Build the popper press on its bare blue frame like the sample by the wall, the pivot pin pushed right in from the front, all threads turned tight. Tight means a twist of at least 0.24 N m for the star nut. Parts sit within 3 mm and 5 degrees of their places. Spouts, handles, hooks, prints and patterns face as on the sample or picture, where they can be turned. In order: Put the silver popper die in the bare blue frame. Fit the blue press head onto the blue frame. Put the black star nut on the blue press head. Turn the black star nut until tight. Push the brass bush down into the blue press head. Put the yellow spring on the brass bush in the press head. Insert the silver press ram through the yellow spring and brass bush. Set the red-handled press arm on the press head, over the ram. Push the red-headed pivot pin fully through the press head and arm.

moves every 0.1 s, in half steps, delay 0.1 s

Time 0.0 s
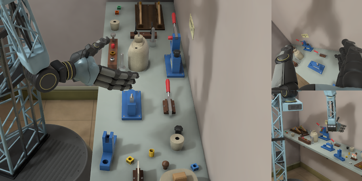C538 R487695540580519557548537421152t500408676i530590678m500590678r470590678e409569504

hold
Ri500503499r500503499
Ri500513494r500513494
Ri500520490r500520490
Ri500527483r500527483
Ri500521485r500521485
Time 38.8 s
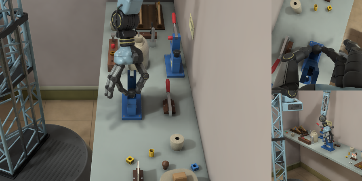C538 R501752575510588455404498474027t500473675i530595676m500523678r470594676e511577614

R500498500
hold
hold
hold
hold
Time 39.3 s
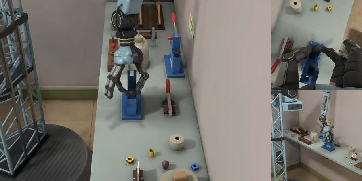C538 R501751575510589455404497474027t500473675i530595676m500523678r470594676e511576614

Rt500504499m500493498
R502500499500502500500t500501500m500499500
Rt500499500m500501500
R500500500500500500500
R500502500t500499500m500501500
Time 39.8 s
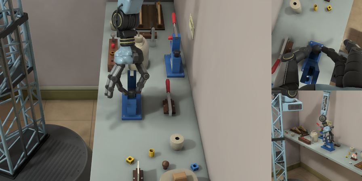C538 R501751575510589455403497474030t500472676i530595676m500525678r470594676e511576614

Rt500498500
Rt500496500i500502499m500504500r500502499
R500500500503500500500
R502498499508504501500t500498500i500508496r500508496
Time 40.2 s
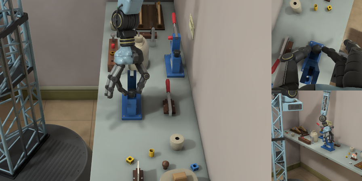C538 R501752576510589455403497474035t500470676i530595675m500527678r470595676e511577614

R503498497514508501500i500515492r500516491
R502498496523512502500i500521488r500517490
R502498496528516503500r500516490
R501498494534518503500i500512491r500512492
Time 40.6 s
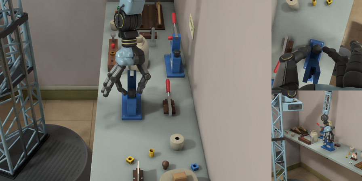C538 R501751575506594465402499481038t500468676i530614666m500529678r470611667e509573605

R501498494535518502500i500508494r500510492
R502498496535518502500i500506495r500507494
R501498494534518503500
R500500497528514503500
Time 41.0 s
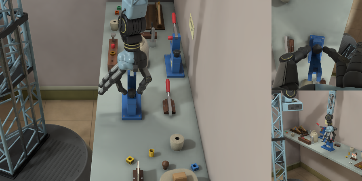C538 R502751575501599488400500494038t500468676i530624658m500529678r470623658e502568583

R501500494521510501500
R504500479513506500500
R508502465
R521502475
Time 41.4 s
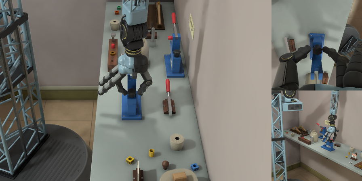C538 R502751573500600500400500500038t500468676i530625657m500529678r470624657e496567570

R530502496
R514500511
R497500518
R489502524m500493498
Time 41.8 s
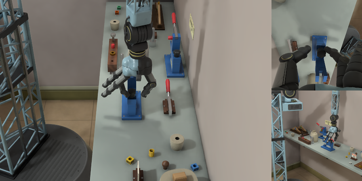C538 R505751570500600500400500500044t500468676i530624657m500536679r470624657e497567572

R493500526m500491498
R500500528m500491498
R507500528m500490498
R515500524m500489498
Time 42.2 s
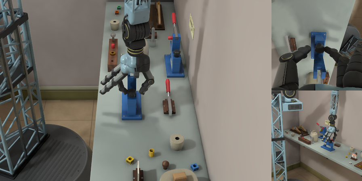C538 R504751575500600500400500500043t500468676i530624657m500534679r470624657e498567572

R515500521m500488498
R495500517
R469500510m500489497
R452498501m500493498
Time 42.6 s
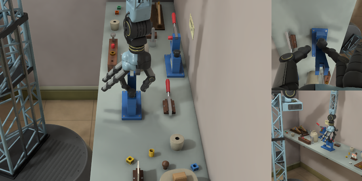C538 R504752580500600500400500500034t500468676i530624657m500526677r470624657e499567575

R452498492m500503501
R477500485m500506502
R503502485m500506501
R509502477m500504501
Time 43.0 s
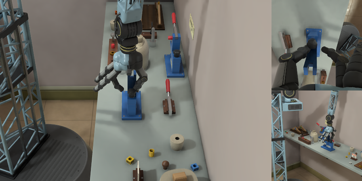C538 R497751578500600501400500500037t500466676i530624657m500527678r470624657e495568566

R507500474t500503500
R500500472
R493502472t500505499
R485502476t500506499
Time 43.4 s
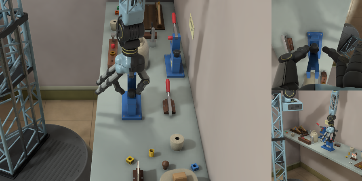C538 R499751573500600501400500500042t500464677i530624657m500529678r470624657e494567566

R485502479t500507499
R505502483t500509499
R530502489t500510498
R546502499t500508498
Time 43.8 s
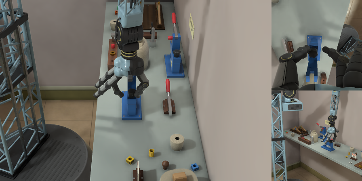C538 R499751569500600501400500501038t500468676i530624657m500529678r470624657e493567563

R548500508t500500499
R529500507t500497501
Rt500496501m500497499
Rm500492498
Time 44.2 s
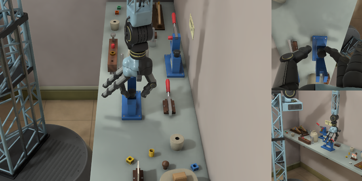C538 R506751569500600500400500500042t500471675i530624657m500536679r470624657e498567572

Rm500490498
Rm500489498
Rm500488498
R502500506m500486497
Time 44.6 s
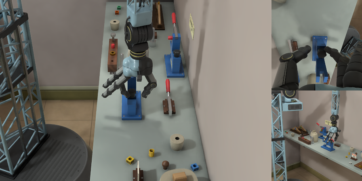C538 R506751569500600500400500500044t500469676i530624657m500536679r470624657e498567572

R494500512m500485497
R491500520m500485497
R492500528m500485497
R497498531m500485496
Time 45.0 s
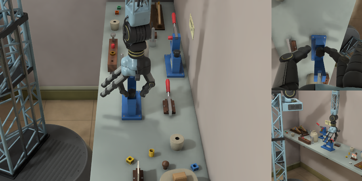C538 R504752571500600500400500500042t500469676i530624657m500533679r470624657e497567571

R504500530
R511500527m500484496
R518498522m500484496
R515498519m500484496
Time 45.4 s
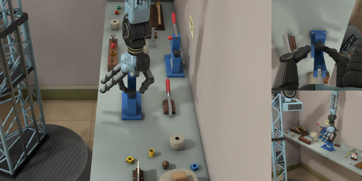C538 R504752577500600500400500500040t500469676i530624657m500532678r470624657e498568573

R492498512
R465498505m500488496
R452498495m500495498e481500458
R457498491m500507502e482502463
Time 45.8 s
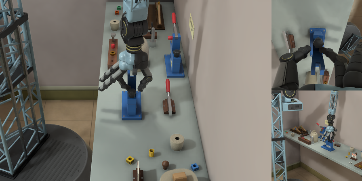C538 R501751580500600500400500500025t500469676i530624657m500517675r470624657e498567572

R484500487m500512503e489500478
R505500483m500511503e497500497
R509502477t500503499e502500506
R506502472e499500498
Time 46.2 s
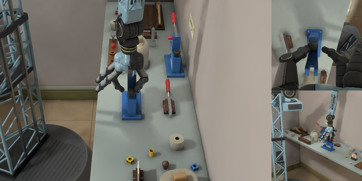C538 R498751578500600501400500500037t500466676i530624657m500527677r470624657e495567567

R497500471t500504499e494500489
R491500474t500505499e492500484
R485500479t500506499e490502482
R488502482t500508498e493502485
